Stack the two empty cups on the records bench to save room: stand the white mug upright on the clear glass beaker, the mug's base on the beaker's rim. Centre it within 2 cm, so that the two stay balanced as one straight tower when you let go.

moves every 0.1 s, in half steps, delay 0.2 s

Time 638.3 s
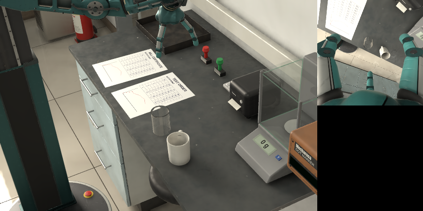C537 R494733654500600500543500410148t500416653i573542653m427542653e435681637

hold
R498504493500506500500t500506500i495497500m505497500
R498514482501514499500t500512500i490494500m510494500
R498524467501522496500t500511500i490494500m510494500
R499532458503530494500t500509500i491495500m509495500
R499538452503536494500t500506500i492495500m508495500
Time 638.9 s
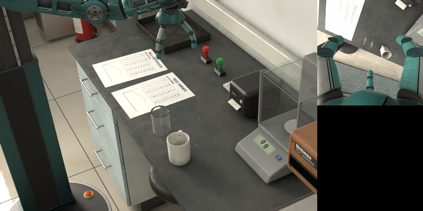C537 R494736651501600500535500406130t500427653i563537653m437537653e433687635

R499540449503536494500t500505500i497498500m503498500
R498538451503536494500t500505500i497498500m503498500
R497538452503536494500t500499500i494497500m506497500
R498538453503536494500t500509501i481489500m519489500
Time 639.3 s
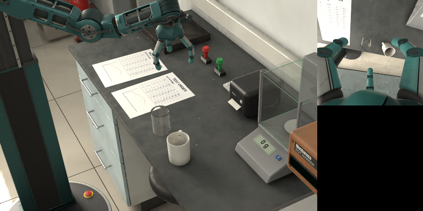C537 R494744641506600502509501400115t500434653i557533653m443533653e428700628

R498538451504536493500t500501500i500500499m500500499
R499538452504536493500i506503499m494503499
R499540452503536494500t500497499
R499540452503536494500
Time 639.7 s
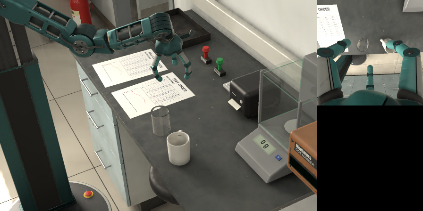C537 R493752630511599502483504402105t500437653i551530653m449530653e421710623

R499540452503536494500
R499538452503538494500
R497540452503538494500
R498540453501536493500
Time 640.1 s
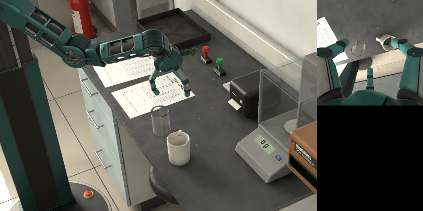C537 R494760620515599501457508410111t500436653i555532652m445532652e414716619

R498540453501536493500
R498540453503536494500
R498540453503536494500
R499542455503536494500
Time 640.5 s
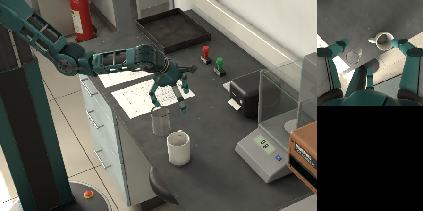C537 R493769610519598499435512425111t500436653i555532652m445532652e408722617

R499542455503536494500
R498540459503534494500
R500532466500530494500
R498526473499522496500
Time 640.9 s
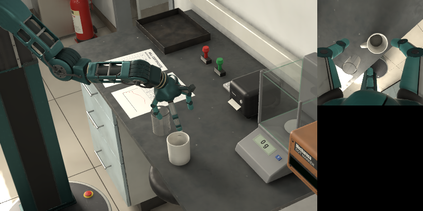C537 R493778601522598496418516445111t500436653i555532652m445532652e404725616

R500518480500516497500
R500510489
hold
R500500500
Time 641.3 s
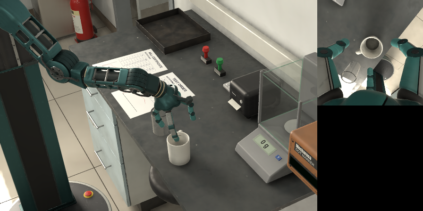C537 R493782596523597494412518456111t500436653i555532652m445532652e403726616

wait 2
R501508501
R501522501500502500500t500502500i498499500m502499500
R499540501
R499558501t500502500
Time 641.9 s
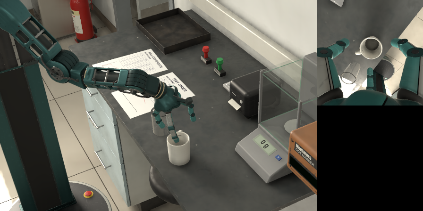C537 R493783596523597493412518455111t500436653i555532652m445532652e403726616

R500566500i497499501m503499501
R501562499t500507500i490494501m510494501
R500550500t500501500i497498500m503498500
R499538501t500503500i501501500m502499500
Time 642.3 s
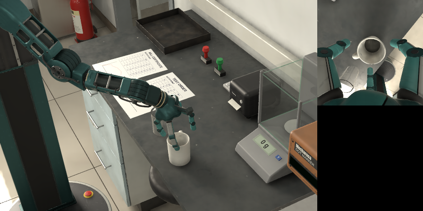C537 R493795596523597493412518456107t500439653i555532652m447530653e406723615

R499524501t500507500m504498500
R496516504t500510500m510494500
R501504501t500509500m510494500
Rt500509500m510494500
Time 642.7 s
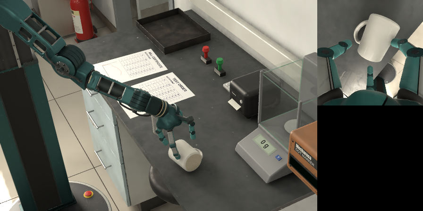C537 R493803596523597493412518456095t500448653i555532652m455526653e409719613

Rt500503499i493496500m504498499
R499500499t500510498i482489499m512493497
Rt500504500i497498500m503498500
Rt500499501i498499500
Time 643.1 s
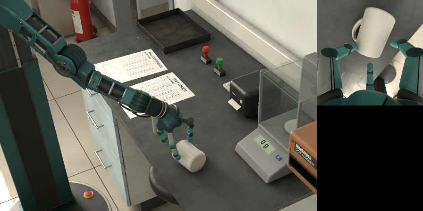C537 R493803596523597493412518456080t500455652i551529652m464521652e410719613

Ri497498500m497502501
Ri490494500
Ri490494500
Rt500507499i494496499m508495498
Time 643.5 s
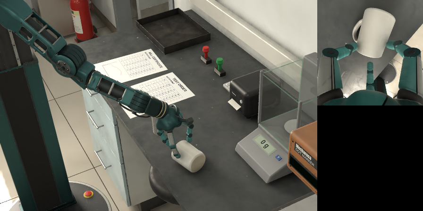C537 R493803596523597493412518456072t500456653i543525652m467519652e410719613

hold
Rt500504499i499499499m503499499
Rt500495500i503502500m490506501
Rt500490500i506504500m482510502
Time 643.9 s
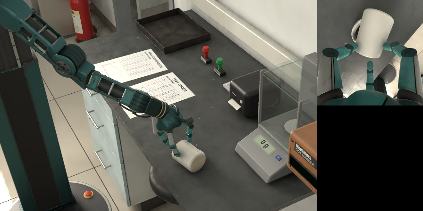C537 R493803596523597493412518456063t500458652i539523652m473516651e410719613

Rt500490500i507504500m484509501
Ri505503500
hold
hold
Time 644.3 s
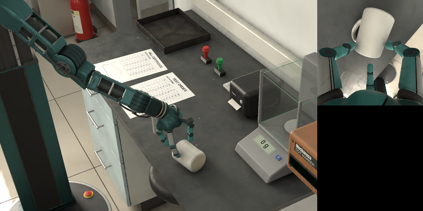C537 R493803596523597493412518456086t500448652i545526652m456525652e410719613

R500498500t500498500i501501500m498501500
R500486500t500493500i506504500m493504500
R500474500t500488500i511506500m489506500
R500470500t500490500
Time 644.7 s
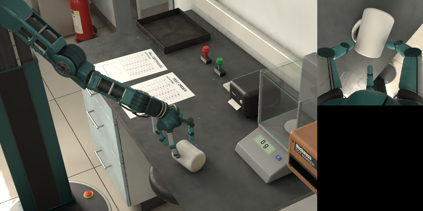C537 R493802596523597493412518456094t500444652i548528652m452528652e409720614

R500474500t500494500
R500484500
Rm499501500
hold
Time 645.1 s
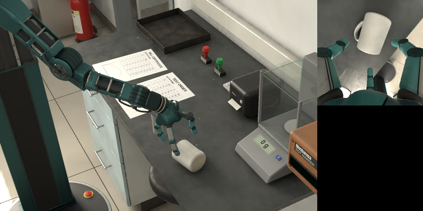C537 R493796596523597493412518456114t500434652i557533652m444533652e406723615

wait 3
R500498500
Re494516500
Re492526503
Re492530503
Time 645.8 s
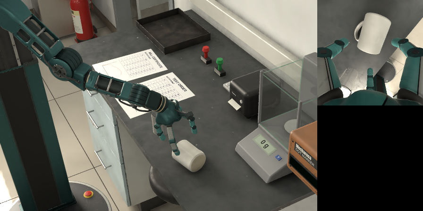C537 R493796596523597493412518456115t500434652i557533652m443533652e405724615

Re493528502
Re493532502
Re493534502
Re493536502
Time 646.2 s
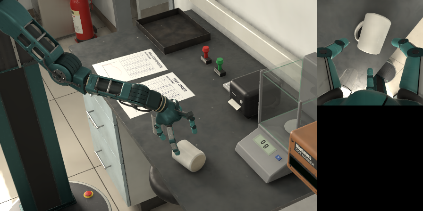C537 R493796596523597493412518456115t500434652i557533652m443533652e404731615

R500498500e496540501
Re496542501
Re497542500
Re500542500
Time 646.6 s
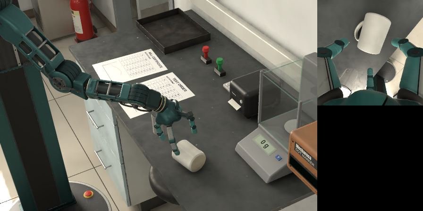C537 R493796596523597493412518456115t500434652i557533652m443533652e403739616

Re501542499
Re501542499
Re503540497
Re504538499
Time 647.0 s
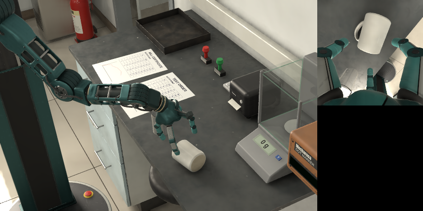C537 R493796596523597493412518456115t500434652i557533652m443533652e403748616

Re506536497
Re506536497
Re507536496
Re507536496
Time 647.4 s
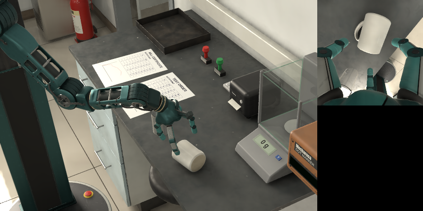C537 R493796596523597493412518456115t500434652i557533652m443533652e404756615

Re508536497
R500500500e510534496
Re510532496
Re510530496
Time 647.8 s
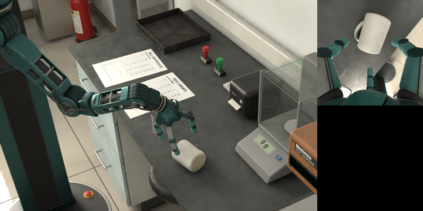C537 R493796596523597493412518456115t500434652i557533652m443533652e406764615

Re510528496
Re508522497
Re507518496
R500502500
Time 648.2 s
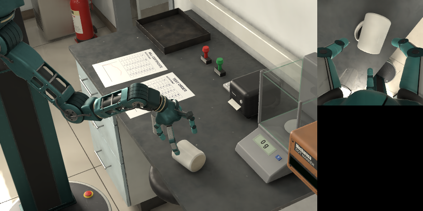C537 R493796596523597493412518456115t500434652i557533652m443533652e408770614

Re504512499
hold
hold
hold
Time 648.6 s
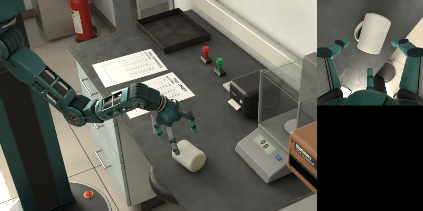C537 R493797596523597493412518456115t500434652i557533652m443533652e409772614

hold
R500504503501506501500
R503504506503512506500
R503506508503518511500
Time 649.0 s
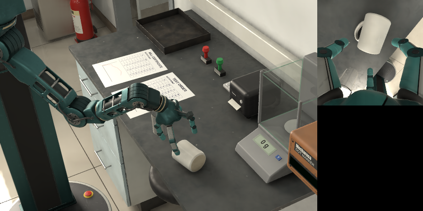C537 R493796596523597493412518457115t500434652i557533652m443533652e409772614

R506508508504522513500
R503512508504524513500
R503510506504524513500
R501510504504524513500
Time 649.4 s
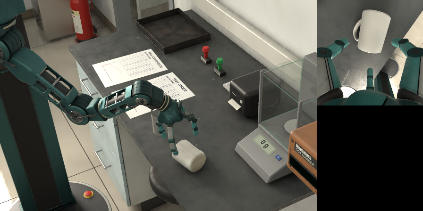C537 R494798598514599494405512470115t500434652i557533652m443533652e412770616

R503512503503520511500
R501526501500512506500
R500540500t500501500i499499500m501499500
R499540501500500500500t500505501i494496501m506497501
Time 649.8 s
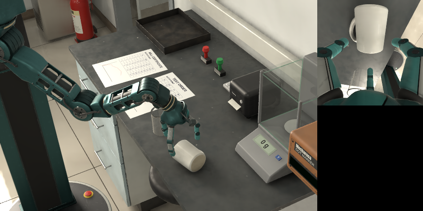C537 R494801599505600495401504485115t500434652i557533652m443533652e414767617

R500530500t500503500i497498500m502499500
R500520500i497498500m503499500
R500510500t500505500i494496500m506496500
Rt500501500i501500500m501500500
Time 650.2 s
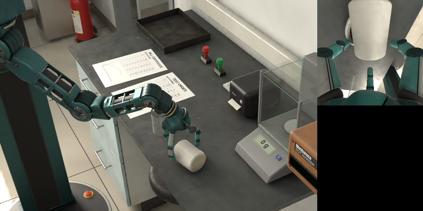C537 R494808599504600495401504486107t500437653i553531652m446531653e413769617

Rt500502500i497498500m504498500
Rm502499500
Rt500506500i492496500m507496500
R500502500t500511500i489494500m510494500
Rt500511500m509495500
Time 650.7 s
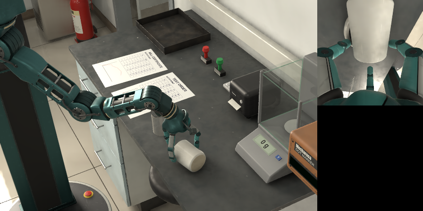C537 R494809599505600495401504486099t500440653i549528652m451528653e413769617

Rt500496500i502501500m504498500
Rt500499500i498499500m502499500
Rt500504499i492496499m505497499
Rt500509499i487493498m510494498
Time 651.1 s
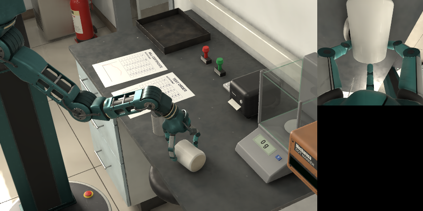C537 R494809599505600495401504486087t500444653i546526653m459523653e413769617

Rt500510499i487492498m510494498
Rt500512499i486492498m509495498
hold
hold
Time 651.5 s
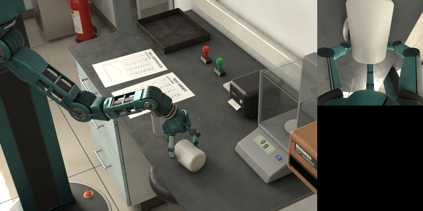C537 R494809599505600495401504486076t500446652i543525652m470517651e413769617

Rm501500500
R496496501
R492494506500504500500
R486492512500508500500
R479490516500510500500
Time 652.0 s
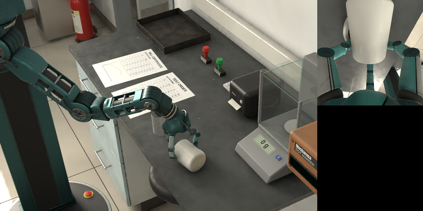C537 R493809599504600495401504487074t500446652i543525652m472516650e412770618

R479486513500510500500
R486480506500508500500
R497474494
R508474483
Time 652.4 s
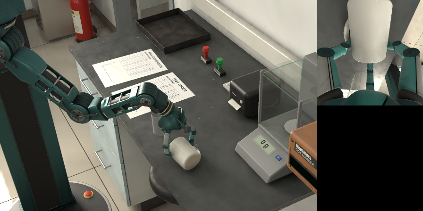C537 R490807602504600495400504493074t500446652i543525652m472516650e410773620

R514476474
R517478474
R517482474
R517486471
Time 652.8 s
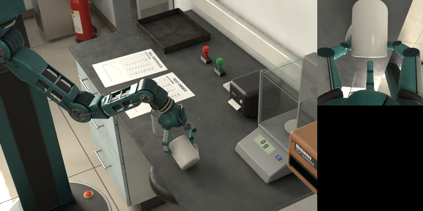C537 R491802598504600495400504494074t500446652i543525652m472516650e413769617

R518492470499502499500
R519496469
R519500469499500499500
R522500466
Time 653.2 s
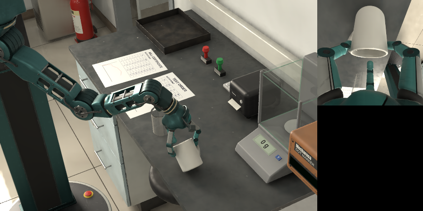C537 R495800592504600495400504495074t500446652i543525652m472516650e417764614

R521500467
R521500467
R519502469
R517500471
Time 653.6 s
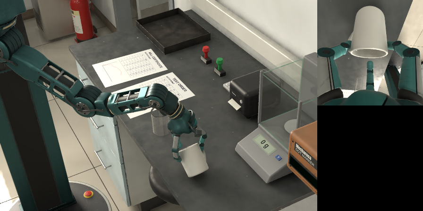C537 R500800585504600494400504494074t500446652i543525652m472516650e420757609

R512500479
R511500483
R510500484
R510500484
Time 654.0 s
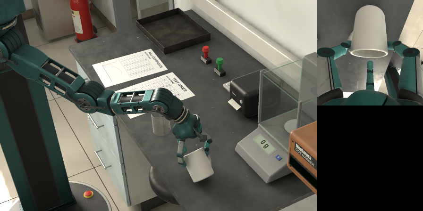C537 R503800580504600494400504494074t500446652i543525652m472516650e423751607

R507500487
hold
hold
hold
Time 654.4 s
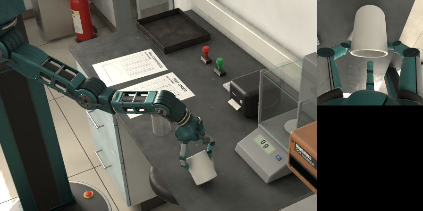C537 R505801577504600494400504494074t500446652i543525652m472516650e424747605

R501494501
R501486501
R497480506500498500500
R490480513500496500500
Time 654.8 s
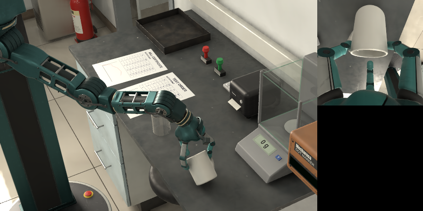C537 R505800577504600494400504495074t500446652i543525652m472516650e424747605

R481484529499494499500
R472490543499490499500
R463494553500486500500
R463496556500486500500
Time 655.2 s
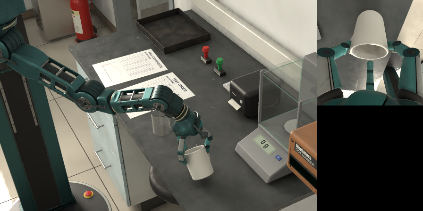C537 R501797583505600494401504490073t500446652i543525652m472516650e421755608

R463498553500486500500
R467498546500488500500
R475498534500490500500
R485498524
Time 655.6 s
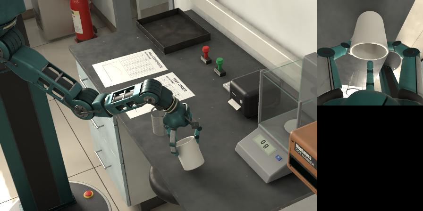C537 R494797593506600495402505480073t500446652i543525652m472516650e415765613

R492498511
hold
R500498500500498500500
hold
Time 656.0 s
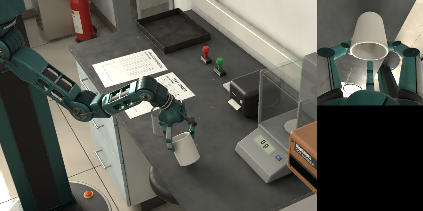C537 R492797597506600495403504478073t500446652i543525652m472516650e414767615

R500498500500500500500
hold
R500496500501500501500
R501496499510500510500
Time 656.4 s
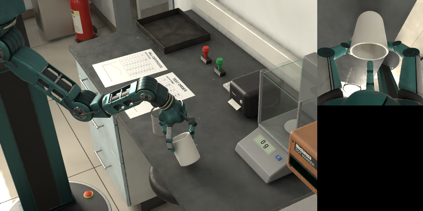C537 R492797597505600495403504477073t500446652i543525652m472516650e414767614

R503496494520500517500
R504498493526500522500
R504500496526500522500
R504502496520500517500
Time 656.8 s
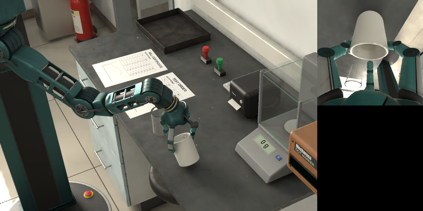C537 R492797596493599508403495477073t500446652i543525652m472516650e420758610

R503502494513500510500
R507504490507500504500
R511508486
R514512483
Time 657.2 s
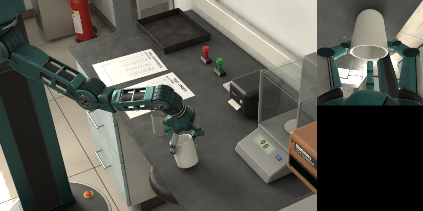C537 R493797595484597519404489476073t500446652i543525652m472516650e424747605

R513512484
R507510490
hold
hold
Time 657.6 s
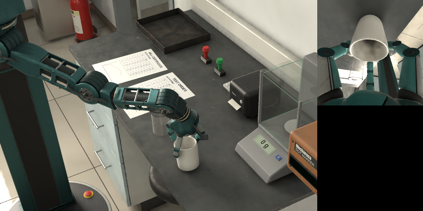C537 R496798592485597519403489476073t500446652i543525652m472516650e427739603

hold
R500498500500500500500
hold
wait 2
R500498500
